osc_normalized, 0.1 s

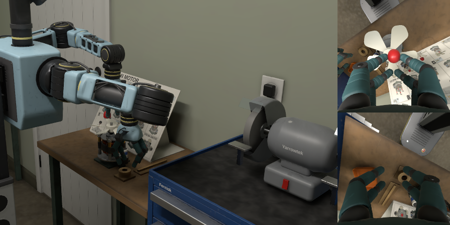R 293 -233 91, 0 0 -100, -45 89 0, 37, tips 19 -27 131, 19 27 131, -19 27 131, -19 -27 131. L 364 -39 197, -1 2 -100, 49 87 1, 22, tips 19 19 131, 19 -19 131, -19 -9 128, -19 9 128. Base. Camera -509 -1252 705, 66 68 -32, 73 -68 3

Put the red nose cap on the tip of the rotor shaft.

[0.000, 0.000, 0.000, 0.000, 0.000, 0.000, 0.32, 0.000, 0.000, 0.000, 0.000, 0.000, 0.000, 0.000, 0.000, 0.000, 0.000, 0.000, 0.000, 0.001, -0.005, -0.003, 0.000, 0.000, 0.000, 0.86, 0.000, 0.000, 0.000, 0.000, 0.000, 0.000, 0.000, 0.000, 0.000, 0.000, 0.000, 0.000, 0.000, 0.000, 0.000]
